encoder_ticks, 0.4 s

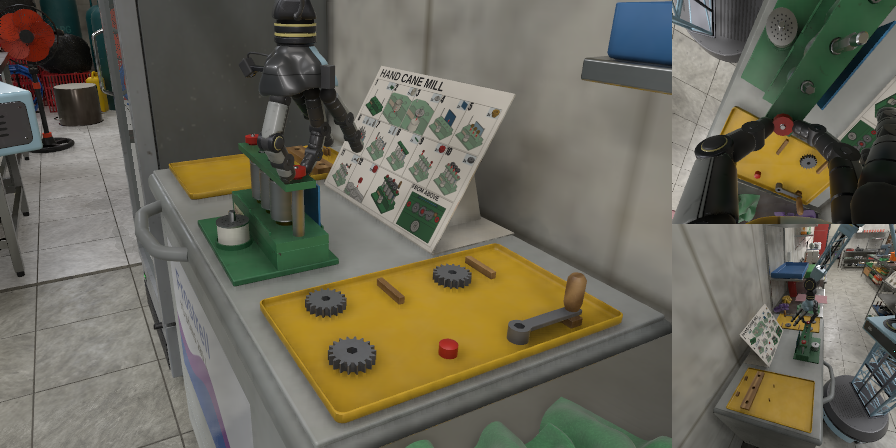R joints 39 26 2 125 -2 30 -45, 469 -311 1039, -1 1 -100, 99 16 -1, 22, tips 0 -25 175, 30 120 161, 0 21 177, -30 120 161. Torso joints 630. Base. Camera -67 -924 1286, 65 65 -39, 70 -71 0
2497,2344,2076,3472,2029,2385,1534,22,0,-25,175,30,120,161,0,21,177,-30,120,161,630,0,0,2048

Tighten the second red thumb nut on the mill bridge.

2379,2346,1937,3474,2158,2385,1960,7,0,-6,168,30,107,170,0,-5,166,-30,107,169,630,0,0,2048
